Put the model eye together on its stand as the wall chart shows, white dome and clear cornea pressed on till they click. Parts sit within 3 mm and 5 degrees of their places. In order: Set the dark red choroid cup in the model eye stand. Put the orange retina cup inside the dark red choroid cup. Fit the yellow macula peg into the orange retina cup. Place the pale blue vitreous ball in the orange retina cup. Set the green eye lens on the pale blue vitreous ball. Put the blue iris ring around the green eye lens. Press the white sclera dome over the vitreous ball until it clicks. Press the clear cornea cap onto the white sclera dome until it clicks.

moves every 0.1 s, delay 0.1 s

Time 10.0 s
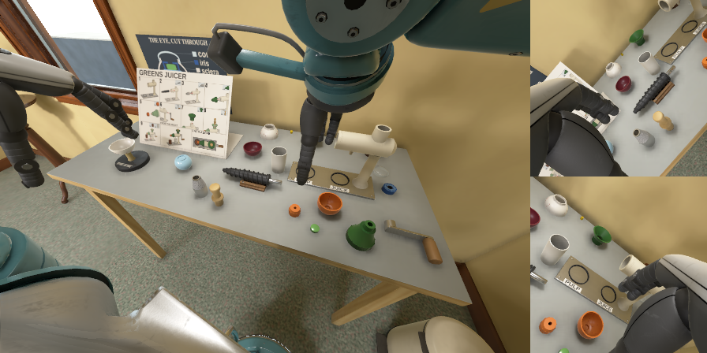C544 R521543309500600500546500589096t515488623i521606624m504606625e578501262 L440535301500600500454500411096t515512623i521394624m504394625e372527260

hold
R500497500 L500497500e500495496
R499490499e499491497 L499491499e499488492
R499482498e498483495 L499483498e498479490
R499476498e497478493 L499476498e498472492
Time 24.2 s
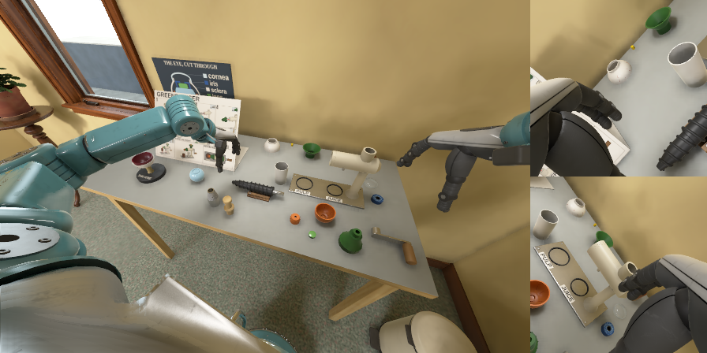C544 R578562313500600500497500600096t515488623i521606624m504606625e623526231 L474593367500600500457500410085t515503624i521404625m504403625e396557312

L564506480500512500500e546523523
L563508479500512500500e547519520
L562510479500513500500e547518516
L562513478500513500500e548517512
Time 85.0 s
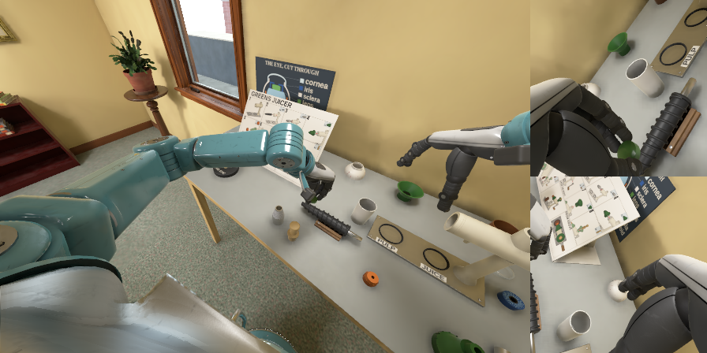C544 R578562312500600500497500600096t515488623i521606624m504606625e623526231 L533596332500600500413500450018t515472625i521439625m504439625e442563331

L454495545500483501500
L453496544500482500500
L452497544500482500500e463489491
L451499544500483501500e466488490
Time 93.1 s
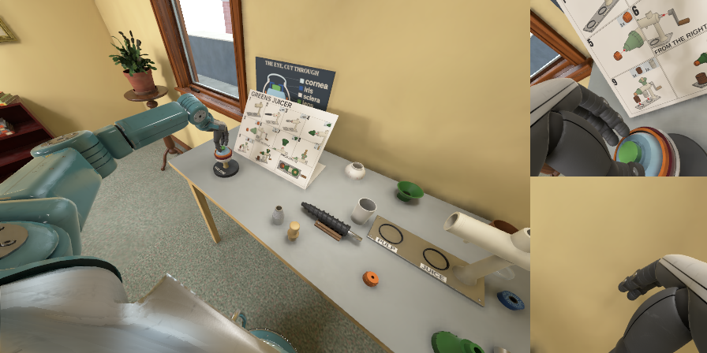C544 R643544317526595519548470582096t515488623i521606624m504606625e623551232 L457604403500600500479500402032t515477625i521430625m504430625e407555321

R491525486488498516500e497506504
R492520488490498513500e498505503
R494513491493498509500e499502502
R496509494495499506500e499502501
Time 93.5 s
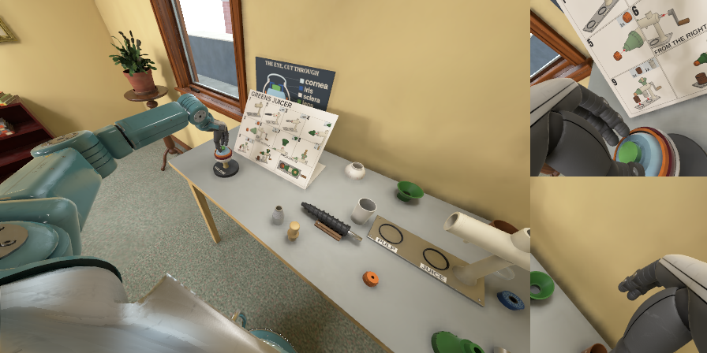C544 R638554311504600504550495586096t515488623i521606624m504606625e622553233 L457604403500600500479500402032t515477625i521430625m504430625e407555321

R498504497497499503500
hold
hold
hold
R504503494500499500500t500505501i500495501m500495500 L500494500
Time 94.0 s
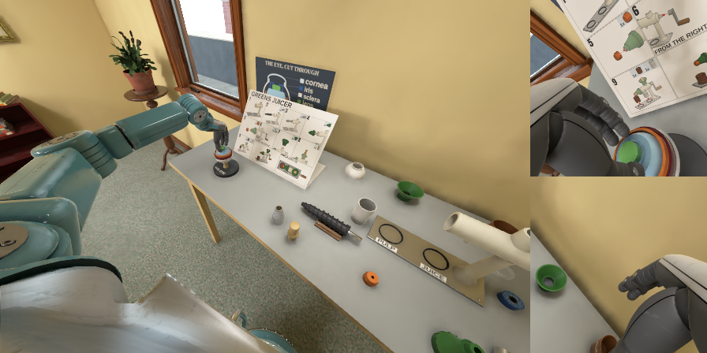C544 R637556310500600500549500587096t515488623i521606624m504606625e622554234 L457604403500600500479500402032t515477625i521430625m504430625e407555321

R510507487500497500500t500510501i500490501m500489500 L500486499
R519514477500494500500t500511501i500488501m500488500 L500477495
R526520469500491500500t500513500i500488500m500488500 L500473489500501500500
R531526461501489500500t500512500i500489500m500488500 L498477479500503501500
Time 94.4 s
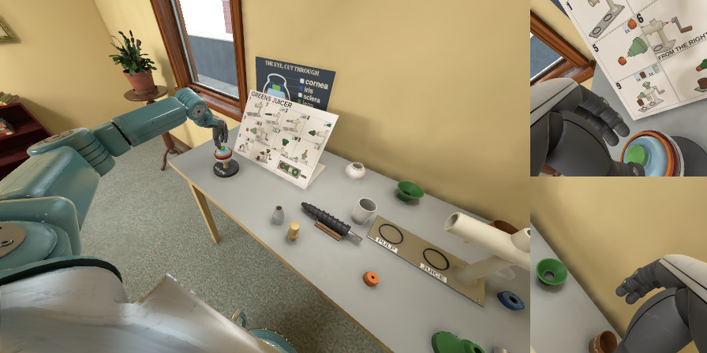C544 R642559305500600500545500589085t515497624i521596626m504597625e624556228 L457598403500600500479500402032t515477625i521430625m504430625e407554321

R533531457501490500500t500511500i500490500m500488500 L496484469500505501500
R532537458t500514500i500492500m500495500 L493492458500505500500
R528542462500500500500t500502500i500499500 L491497451500504500500
R520548470499505500500t500506500i500496500m500497500 L492502453
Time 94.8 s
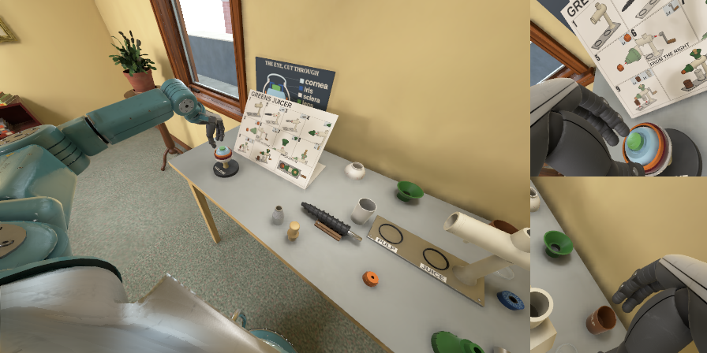C544 R655572288500600501533499594058t515511624i521583626m504584625e626562208 L455591390499600501473501404032t515477625i521430625m504430625e397549315

R512553478499508500500t500498500i500499500m500498500 L493504459
R503559487500509499500i500499500 L495505471
R496561492500509499500i500501500 L497504482
R491557496500507500500 L499502491
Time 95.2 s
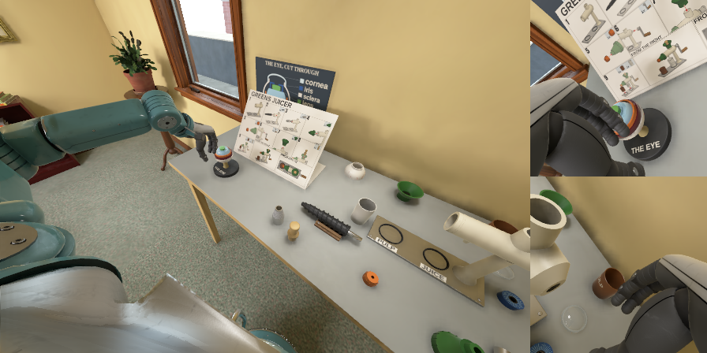C544 R661594278500600500542500591054t515513624i521581626m504582625e623567193 L452592373499600501471501404032t515477625i521430625m504430625e387543305

R489549498500506500500t500499500
R491536499500504500500
R494523500500503500500
R497511501
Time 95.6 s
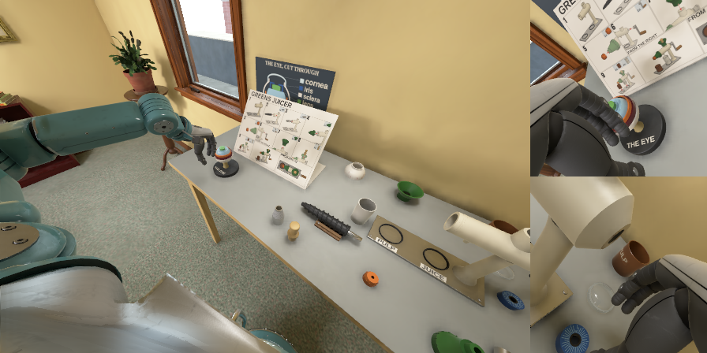C544 R657615276500600500550499587056t515512624i521582626m504582625e619575188 L452592371499600501471500404032t515477625i521430625m504430625e386542303

hold
hold
hold
R500506500
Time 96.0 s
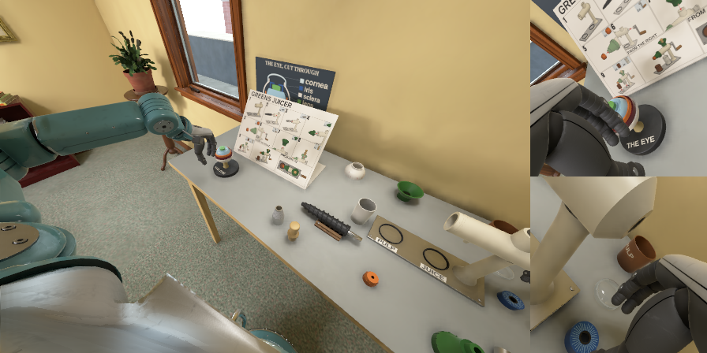C544 R656618277501600500551499586056t515512624i521582626m504582625e618576188 L452592371499600501471500404032t515477625i521430625m504430625e386542303

R499514500
R499523500499500501500
R499528500
R499525500
